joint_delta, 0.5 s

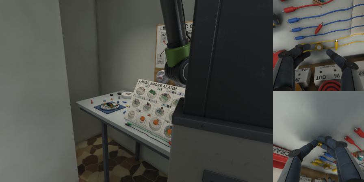R joints -51 -22 89 -41 -84 -44, 275 -122 19, 21 6 -98, -35 93 -2, 0, tips 0 -9 145, 12 6 146, -12 11 147. L joints -46 10 68 -38 -87 -77, 418 -32 70, -3 -1 -100, 60 80 -3, 41, tips 0 30 146, 12 -29 146, -12 -29 147. Torso joints 823. Base. Camera -422 90 474, 89 37 -27, 39 -92 1

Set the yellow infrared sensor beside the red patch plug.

R501500499500500500500t500502499i500501501m500496499 L509495475484618416500t500500500i500500500m500500500 B500500500
